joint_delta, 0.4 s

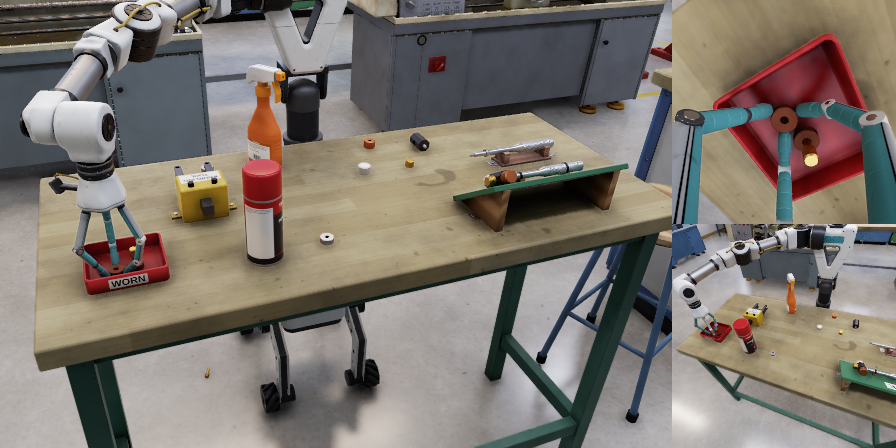R joints 89 45 -114 24 -67 79 35, 654 -567 1002, 0 0 -100, -53 85 0, 29, tips 0 -21 199, 18 11 199, -17 11 199. Torso joints 481. Base. Camera 1678 -504 1714, -79 29 -54, 33 94 3

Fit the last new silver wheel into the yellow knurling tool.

R541517494541479512524512t500492500i507504500m492504500 B500500500
